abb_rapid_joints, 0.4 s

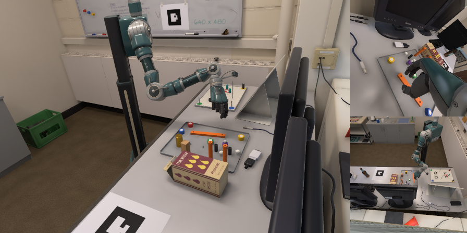R joints 8 32 12 98 -8 -103 72, 434 -502 847, -1 -1 -100, -1 -100 1, 30, tips 15 24 124, 24 69 125, 6 69 126, -10 40 66, -21 39 59. Torso joints 726. Base. Camera 174 -1490 1420, 2 87 -49, 99 -8 -10
MoveAbsJ [7.9,31.8,12.1,97.7,-7.8,-103.2,71.9], vmax, fine, tool0;
g_MoveTo 29.8;
Set_thumb [15.2,24.3,123.8];
Set_index [24.2,69.0,125.5];
Set_middle [6.1,69.2,125.6];
Set_ring [-10.1,40.4,65.8];
Set_little [-21.4,39.2,59.3];
Set_torso [726.2];
Set_base [0.0,0.0,0.0];

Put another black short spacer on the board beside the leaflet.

MoveAbsJ [12.6,34.8,20.7,81.2,-11.7,-104.0,81.7], vmax, fine, tool0;
Set_thumb [15.3,23.5,123.8];
Set_index [24.2,68.9,125.5];
Set_middle [6.1,69.3,125.8];
Set_ring [-10.1,40.4,65.3];
Set_little [-21.1,39.2,58.6];
Set_base [-0.1,0.0,0.0];
